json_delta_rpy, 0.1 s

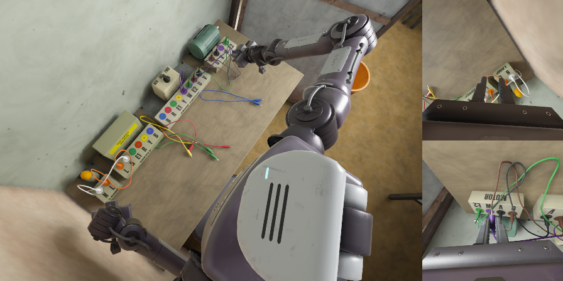R 446 -579 956, 62 -21 -76, 5 97 -24, 11. L 386 248 1050, 21 0 -98, 68 71 15, 24. Base. Camera 173 60 1939, 11 -23 -97, -80 -59 5

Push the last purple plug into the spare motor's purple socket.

{"right": {"position": {"x": 16.8, "y": -8.4, "z": -1.1}, "rotation": {"roll": 2.5, "pitch": -5.2, "yaw": -3.0}, "grip": 0.00}}
